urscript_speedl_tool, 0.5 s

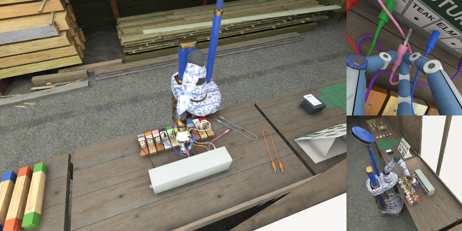R 49 1023 549, 12 87 -48, -95 -3 -30, 4, tips 0 -20 145, 6 1 147, -3 2 145. Base. Camera 1092, -2 77 64, 100 3 0

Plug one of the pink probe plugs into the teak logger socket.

speedl(in_tool([-0.073, 0.036, -0.073, 0.00, 0.00, 0.00]), a=5)
rq_move(203)
set_thumb([0.000, -0.001, 0.003])
set_index([0.004, 0.002, 0.005])
set_middle([-0.003, 0.002, 0.005])
set_base([0.000, 0.000, 0.000])
